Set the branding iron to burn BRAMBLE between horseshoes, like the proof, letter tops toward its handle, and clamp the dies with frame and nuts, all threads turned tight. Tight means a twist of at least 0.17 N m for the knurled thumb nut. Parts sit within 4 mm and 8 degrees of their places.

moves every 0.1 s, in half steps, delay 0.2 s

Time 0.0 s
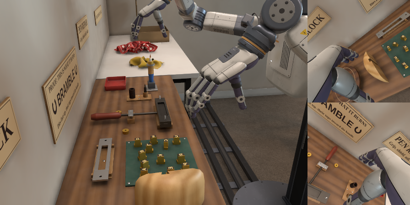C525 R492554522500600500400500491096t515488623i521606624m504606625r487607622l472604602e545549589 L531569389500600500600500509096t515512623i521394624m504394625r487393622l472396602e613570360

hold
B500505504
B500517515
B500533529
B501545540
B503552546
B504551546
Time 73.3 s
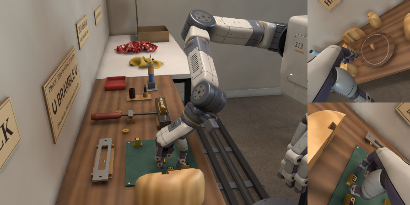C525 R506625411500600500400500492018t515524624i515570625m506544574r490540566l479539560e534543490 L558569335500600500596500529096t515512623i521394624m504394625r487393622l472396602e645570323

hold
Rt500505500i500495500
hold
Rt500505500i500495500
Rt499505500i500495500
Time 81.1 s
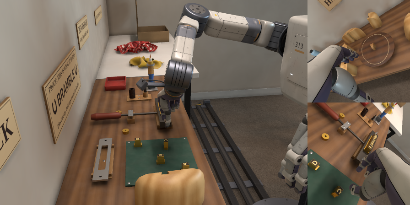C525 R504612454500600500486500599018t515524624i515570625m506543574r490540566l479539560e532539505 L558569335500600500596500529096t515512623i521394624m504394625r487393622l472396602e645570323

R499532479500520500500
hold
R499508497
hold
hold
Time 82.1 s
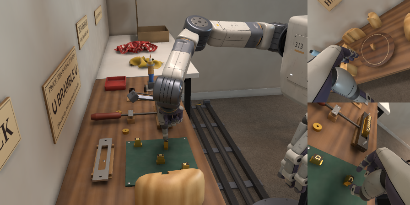C525 R504621448500600500510500600018t515524624i515570625m506543574r490540566l479539560e533548493 L558569335500600500596500529096t515512623i521394624m504394625r487393622l472396602e645570323

R500522500
R500508500t500504500
Rt500503500i500495500
Rt500503500i500495500
Rt500503500i500495500
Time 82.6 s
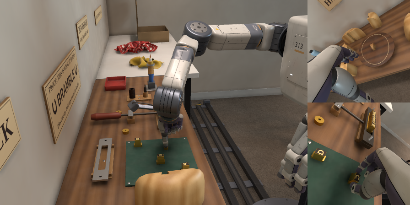C525 R504627448500600500510500600012t515528624i516566625m506543574r490540566l479539560e532552492 L558569336500600500596500529096t515512623i521394624m504394625r487393622l472396602e645570323

Rt499503500i500494500
Rt500501500i500497499
Rt500506498i501492497m500500499r500500498l500500499
Rt501512496i502488495m501500497r500500497l500500497
R500498500t502515496i502487496l501500497
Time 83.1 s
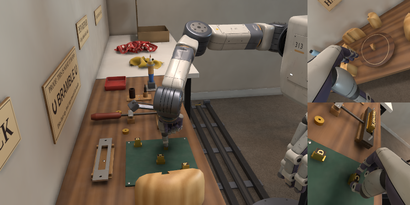C525 R504627448500600500510500600008t515529624i516561626m506543574r490540566l479539560e532552492 L558569336500600500596500529096t515512623i521394624m504394625r487393622l472396602e645570323

R500480500m500500497r500500497
R499458502499502502500m500500497r500500497l501501498
R499434506499506502500i502487495m500500497l501500498
R499424520500514500500t501513496m500500497r500500497l500500498
R499436547504536497500m500500497l500500498
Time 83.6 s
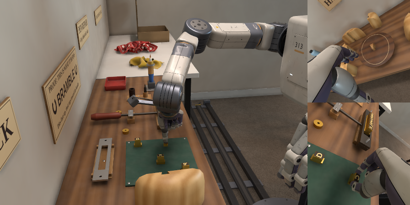C525 R504622448499600500510500599006t515531624i516560626m506544570r490540562l479540556e532550493 L558569335500600500596500529096t515512623i521394624m504394625r487393622l472396602e645570323

R499458573505558498500e496466549
R496478585506572496500i502487496m500500497r500501497l500501498e496474554
R497490581506578496500e497480552
R497498577505582494500m500500497l500501498e495496555
R497498572505582494500e494504562
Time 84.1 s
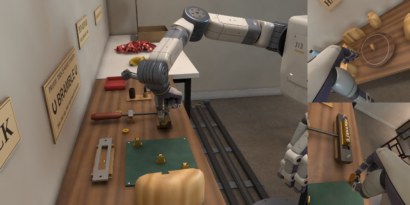C525 R504610463501600503550497587007t515530624i516560625m507544566r490540558l478540553e532541502 L558569336500600500596500529096t515512623i521394624m504394625r487393622l472396602e645570323

R497500574505582494500m500501498r500501499l500501499e496508572
R497502572504578493500e498512580
R497508570503572495500
R498518562501562494500r500502499
R500528545500542496500
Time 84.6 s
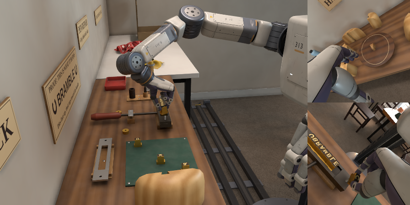C525 R503610481509600503593490534007t515530624i516560625m507545563r490542556l478542551e530542519 L558569335500600500596500529096t515512623i521394624m504394625r487393622l472396602e645570323

R499530529501524498500
R498520513
R500508504500502500500
R500500500
hold
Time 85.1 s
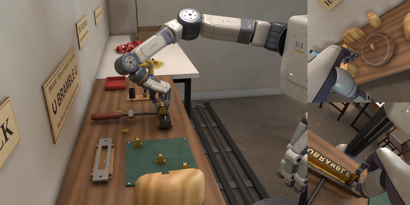C525 R503616489512599501599488508007t515530624i516560625m507545563r490543556l478542551e531546531 L558569336500600500596500529096t515512623i521394624m504394625r487393622l472396602e645570323

hold
R502500501500502500500
R503502504500504500500
R504504504
R503508504
R500508500
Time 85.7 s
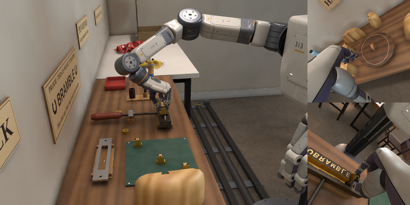C525 R503616489512599501599488507007t515530624i516560625m507545563r490543556l478542551e531546531 L558569335500600500596500529096t515512623i521394624m504394625r487393622l472396602e645570323

R497506501
R497504501
R497502501
R500504500500500504500
R503504499499500511500
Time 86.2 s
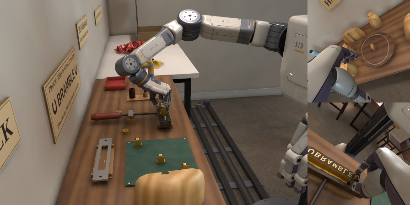C525 R503618490512599501599488507007t515530624i516560625m507545563r490543556l478542551e531547532 L558569335500600500596500529096t515512623i521394624m504394625r487393622l472396602e645570323

R506506501499500515500
R508506502498500517500
R506506501499500515500
hold
hold
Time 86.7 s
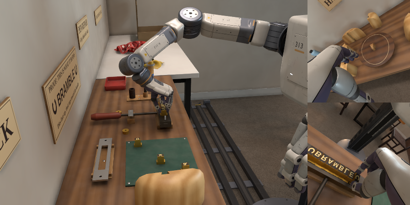C525 R504619490503600500600497507007t515531624i516560625m507545563r490543556l478542551e532545536 L558569336500600500596500529096t515512623i521394624m504394625r487393622l472396602e645570323

R500500500
hold
Ri502489496
R502500501t501508499i501495499m500499504
Rt500491503i502514503m499498524r499499502
Rt500474502i504530502m497521552l501499502
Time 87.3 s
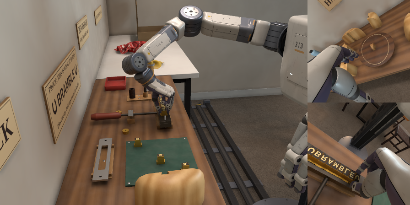C525 R504620490500600500600500507007t515531624i516561625m507545563r490543556l478542551e533544537 L558569336500600500596500529096t515512623i521394624m504394625r487393622l472396602e645570323

Rt499465500i504536500m497548557r500498505
Rt500466496i505526498m500556537r500498508l500498504
Rt500479496i505516497m502540512l501498507
Ri504510497m502520500
Rm501512499r500500502
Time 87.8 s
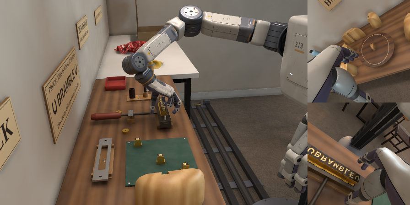C525 R504620490500600500600500507085t515494625i521598627m504590626r490540562l478540554e533544537 L558569336500600500596500529096t515512623i521394624m504394625r487393622l472396602e645570323

Rl500500501
R500492500t500515501i500488501m500488500
R500474500t500517501i500484501m500487500
R493460492500492500500t500516501i500485501m500488500
R477460475500474500500t500512500i500488500m500488500
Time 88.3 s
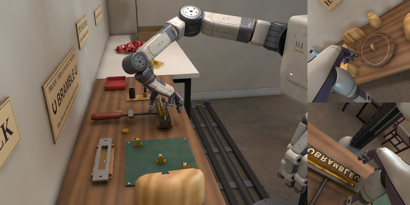C525 R504619490500600500600500507088t515496624i524598625m506598625r490540566l479539559e533544537 L558569336500600500596500529096t515512623i521394624m504394625r487393622l472396602e645570323

R463472457500452500500t500507500i500494500
R453488446500434500500i500495500m500495500
R452498443500424500500t500502500i500499500
R453500446500420500500t500507500i500497500m500499500r500500499l500500499
R456500449502420501500t500501500i500499500r500500501l501500500
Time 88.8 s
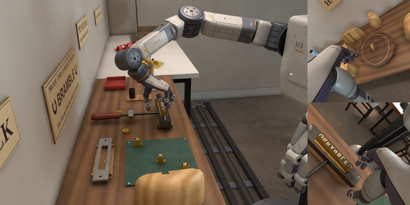C525 R497612482500600499591500541058t515511624i524584625m506584625r490540566l479539559e531542525 L558569335500600500596500529096t515512623i521394624m504394625r487393622l472396602e645570323

R457500452502420501500t500499500m500498500l500500501
R457502452502420501500r500500501l500500501
R457502452499418502500
R456500449499418502500
R455498451499418502500
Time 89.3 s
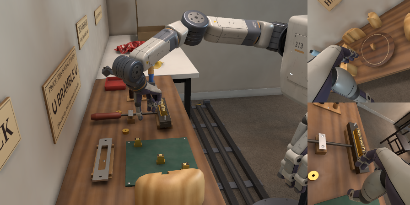C525 R486612469501600500545500589056t515512624i524582625m506583625r490540566l478539560e531545502 L558569335500600500596500529096t515512623i521394624m504394625r487393622l472396602e645570323

R457500452499420502500
R457500452499420502500
R458500450499420502500
R457500452499420502500e498498499
R457500452499420502500e495508515
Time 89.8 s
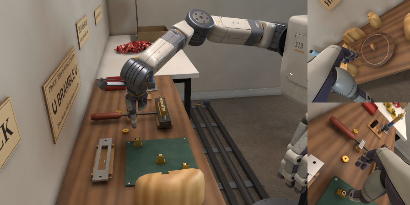C525 R475612457501600500478500597056t515512624i524582625m506583625r490540566l478539560e533543494 L558569335500600500596500529096t515512623i521394624m504394625r487393622l472396602e645570323

R457500452499420502500e493510519
R455500451499420502500e496504518
R455502451499418502500e496504518
R457502452499420502500
R457504452498420499500
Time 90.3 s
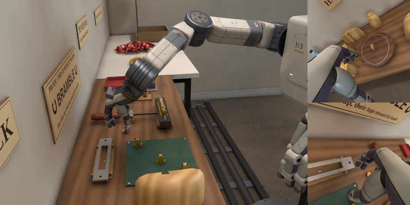C525 R465612445500600500421500561056t515512624i524582625m506583625r490540566l478539560e532544495 L558569336500600500596500529096t515512623i521394624m504394625r487393622l472396602e645570323

R458510454498424499500
R463526462497434501500
R472542471497450501500
R483544480497470501500
R490534488497484501500
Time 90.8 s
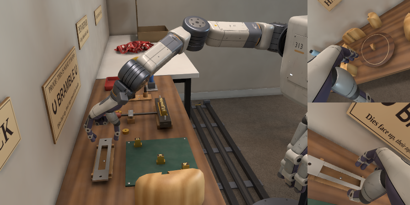C525 R455615434500600501400500503056t515512624i524582625m506583625r490540566l478539560e531549497 L558569336500600500596500529096t515512623i521394624m504394625r487393622l472396602e644571323

R496518496
hold
hold
hold
hold
R502518501
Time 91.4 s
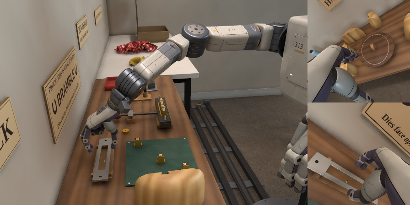C525 R453621432500600500400500492056t515512624i524582625m506583625r490540566l478539560e531554496 L558569336500600500596500529096t515512623i521394624m504394625r487393622l472396602e644571323

R502538501
R502548501
R497538501
R499522502
hold
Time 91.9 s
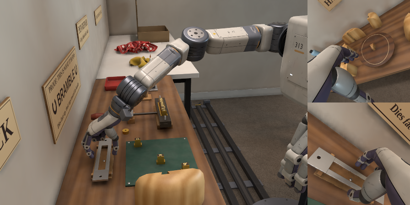C525 R453627432500600500400500492056t515512624i524582625m506583625r490540566l478539560e531558495 L558569336500600500596500529096t515512623i521394624m504394625r487393622l472396602e645571323

hold
R500500500t500505500i500495500m500495500
hold
Rt500505500i500495500m500495500
Rt500504500i500495500m500495500
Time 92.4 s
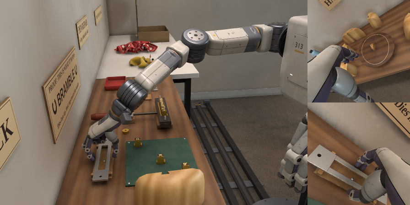C525 R453629432500600500400500492052t515514624i524580625m506581625r490540566l478539560e531559495 L558569336500600500596500529096t515512623i521394624m504394625r487393622l472396602e645571323

Rt500504500i500495500m500495500
Ri500495500m500495500
Rt500499500i500499500m501500500
Rt500507499i499497499m500497499r500500499l500500499
Rt501516497i499494499m500494498r500500497l501500497
Rt502521495i499491498m500491497
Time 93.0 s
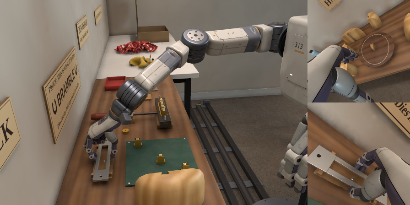C525 R453629432500600500400500492042t515517624i524574626m506575625r490540566l478539560e531559495 L558569336500600500596500529096t515512623i521394624m504394625r487393622l472396602e644571323

R500496500t502520496i499491498r500500497l501501497
R500478500t502520496i499489498m500490497r500500497l501501497
R501456503
R505430512i499489498m499490498r500500497l500500498
R516416526t501518495i499490498m499491498r500500497l500500498
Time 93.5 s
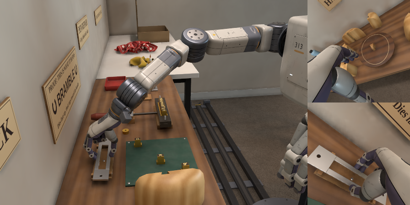C525 R453627432500600500400500492032t515524624i523571625m507571624r490540562l479540555e531559495 L558569335500600500596500529096t515512623i521394624m504394625r487393622l472396602e644571323

R535418551l500500498
R553438578t502519495r500501497l500501498
R563466594501500498500
R567486598
R569498599t503520495r500501499l500501499
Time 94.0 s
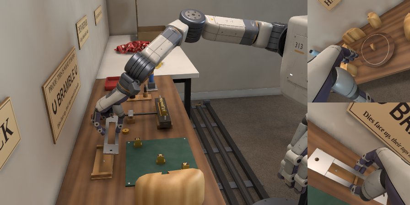C525 R461611444499600500400499492031t515523624i523569625m506570624r490541558l479540552e530544511 L558569335500600500596500529096t515512623i521394624m504394625r487393622l472396602e645571323

R569500599e526476614
R568500601500500496500e532480610
R568498601r500501499e540488609
R568498601e547494608
R568500601e552504606
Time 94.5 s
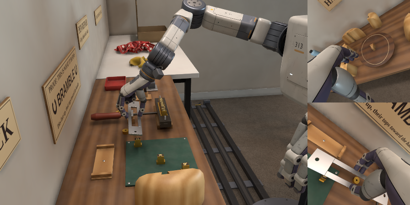C525 R478610468501600500400501492031t515523624i523569625m506570624r490542557l478541551e535537540 L558569335500600500596500529096t515512623i521394624m504394625r487393622l472396602e645570323

R569498599e561506606
R569500599e567526607
R566504596501498498500e571542600
R559512588
R542522563
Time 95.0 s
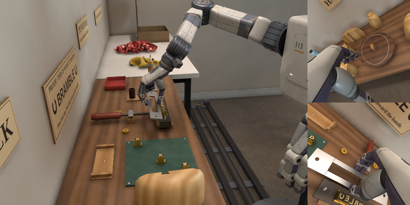C525 R495610493501600500400501492031t515523624i523569625m506570624r490542556l478541551e549538567 L558569335500600500596500529096t515512623i521394624m504394625r487393622l472396602e645570323

R524528537501500498500
R511522514
hold
hold
hold
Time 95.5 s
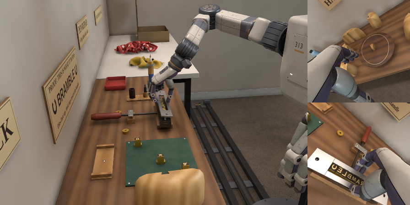C525 R503615504502600500400502491031t515523624i523569625m506570624r490542556l478541551e560546580 L558569335500600500596500529096t515512623i521394624m504394625r487393622l472396602e645570323

R500498500499500497500
R494498499495502493500
R488500501488504488500
R488502501488504488500
R496504500
R498506499t502519495i499491498m500491498r499501500
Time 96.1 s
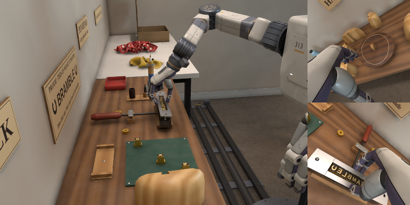C525 R502616504507600496400506493031t515523624i523569625m506570624r490542556l478541551e560546580 L558569335500600500596500529096t515512623i521394624m504394625r487393622l472396602e645570323

R500508500
R500510500
R500508500
R500510500
R500508500
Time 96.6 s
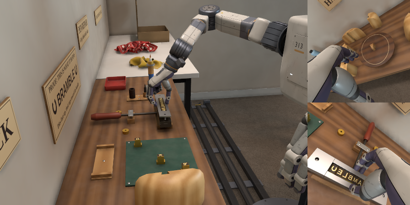C525 R501618504510599493401509493031t515523624i523569625m506569625r490543556l478541551e560547580 L558569335500600500596500529096t515512623i521394624m504394625r487393622l472396602e645570323

R500510500
R501510498
R501510498
R500508500
R500498500
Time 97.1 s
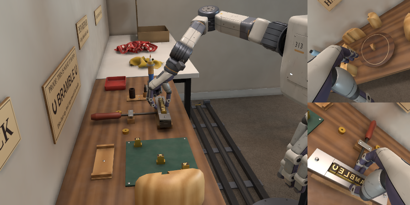C525 R501621504510599494401509493031t515523624i523569625m506569625r490543556l478541551e560548580 L558569336500600500596500529096t515512623i521394624m504394625r487393622l472396602e645570323

hold
hold
hold
hold
hold
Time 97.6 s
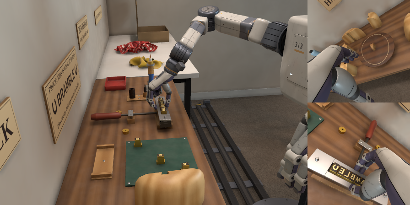C525 R501621504510599494401509493031t515523624i523569625m506569625r490543556l478541551e559548580 L558569336500600500596500529096t515512623i521394624m504394625r487393622l472396602e645570323

R500486500500498500500
R500476500
R500468500
R502472501
R502482501
R500492500t501516495i500491498m500491497
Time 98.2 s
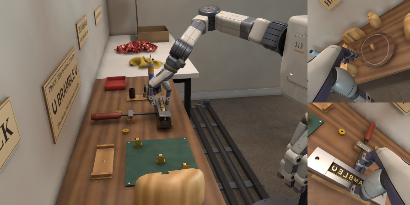C525 R501617504510599494401509493031t515523624i523569625m506569625r490543556l478541551e560547580 L558569336500600500596500529096t515512623i521394624m504394625r487393622l472396602e645570323

R502502501t500503500i500496500m500496499
Rt500501500i500497500m500495499
Rt500501501i500497500
Rt500502499i500497499
R500500500500500500500m500495498
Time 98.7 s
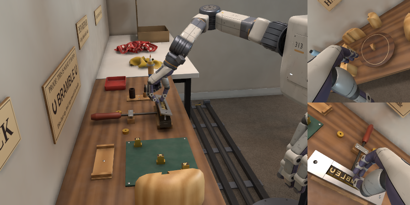C525 R501615504509599493401509493004t517542620i523560624m506562623r490543556l478541551e561547581 L558569336500600500596500529096t515512623i521394624m504394625r487393622l472396602e645570323

hold
hold
Rt499497501i499500500m500501500
Rt499495503i500500501m500501502r500500501l500500501
Rt499498502i500498501m500499501r500499501
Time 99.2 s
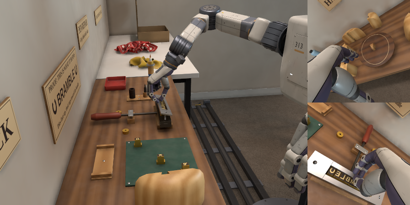C525 R500614504509599493401509493000t517544619i523559623m506558622r490543556l478541551e561547581 L558569336500600500596500529096t515512623i521394624m504394625r487393622l472396602e645570323

Rt500501500m500497500r500499501
Rt500505499i500496499m500495499
Rt501506498i500496499l501500500
Rt500506498i500496499m499496499
Rt501505498i500496499r500501499
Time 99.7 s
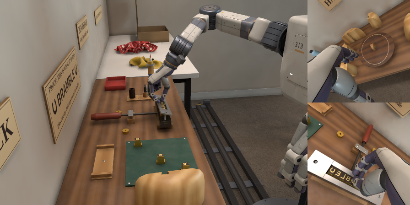C525 R501615504509599493401509493000t516543621i523555624m506556623r490542557l478541552e561547581 L558569336500600500596500529096t515512623i521394624m504394625r487393622l472396602e645570323

Rt499494504i501500502m500500503r500498509l501498508
hold
Rt499496503i500499501m501500502
R500500500t500489501i501510500m500510500r500500502
R502494501499500502500t500478501i501523501m500520500
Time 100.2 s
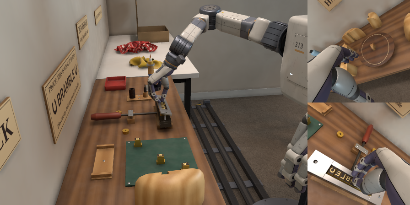C525 R501614504509599493401509493000t515539624i524553625m506554625r490540565l479539559e561547581 L558569336500600500596500529096t515512623i521394624m504394625r487393622l472396602e645570323

R504486500499500506500t500477500i500528500m500518500
R508488502498500517500t500484500i499526499m500516500
R512494504499500524500i499509499
R516500504496500530500i500499500
R516502504496498531500
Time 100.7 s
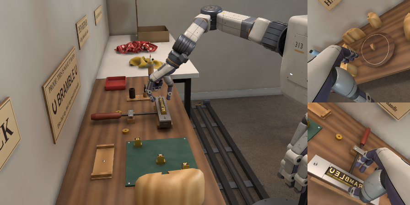C525 R501613504502600493400501492048t515516624i523583624m506576625r490540566l479539560e563548582 L558569335500600500596500529096t515512623i521394624m504394625r487393622l472396602e645570323

R516502504496498530500
R514502503496498525500
R509502500496500516500
R504502500497500510500t500496500i500503500m500504500
hold
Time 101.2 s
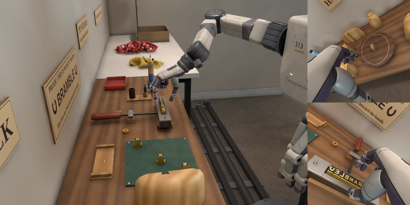C525 R504613505479597490403478492049t515515624i524579625m506579625r490540566l479539560e569553588 L558569336500600500596500529096t515512623i521394624m504394625r487393622l472396602e645570323

Rt500497500m500503500
hold
R501504498
R496512498
R495522497
R495526497
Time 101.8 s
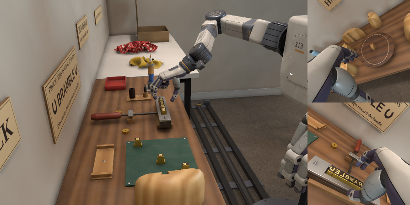C525 R504613505476596489404475492056t515511624i524582625m506582625r490540566l479539560e570554588 L558569336500600500596500529096t515512623i521394624m504394625r487393622l472396602e645570323

R495524497
R496516498
hold
R500500500
Rt500506500i500495500m500495500
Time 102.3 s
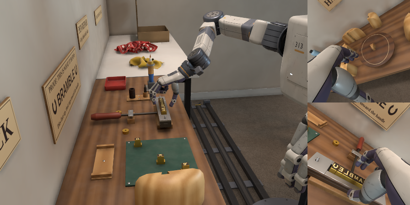C525 R503618504476596489404475492056t515511624i524582625m506582625r490540566l479539560e568555587 L558569336500600500596500529096t515512623i521394624m504394625r487393622l472396602e645570323

hold
Ri500495500
Rt500504500i500496500m500495500
Rt500504500i500496500
Rt500504500i500496500m500495500
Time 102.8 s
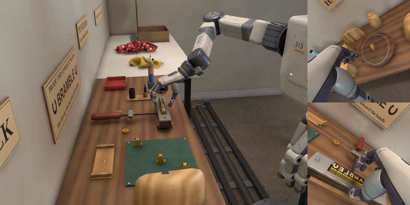C525 R503618504476596489404475492045t515517624i524577625m506578625r490540566l479539560e568555587 L558569336500600500596500529096t515512623i521394624m504394625r487393622l472396602e645570323

Rt500504500i500496500m500495500
Rt500504500i500496500
Rt500504500m500495500
Rt500505500i500496500m500496500
Rt500505500m500496500
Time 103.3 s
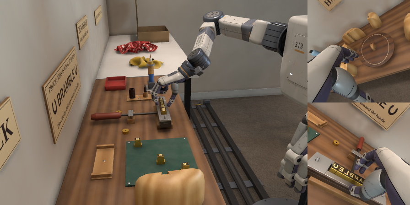C525 R503618504476596489404475492033t515523625i524570625m506570625r490540566l479539560e568555587 L558569336500600500596500529096t515512623i521394624m504394625r487393622l472396602e645570323

Rt500505500i500497500m500495500
Rt500505500i500497501
Rt500505500i500497500m500495500
Rt500505500i500496500m500495500
Rt500505500i500494500m500495500
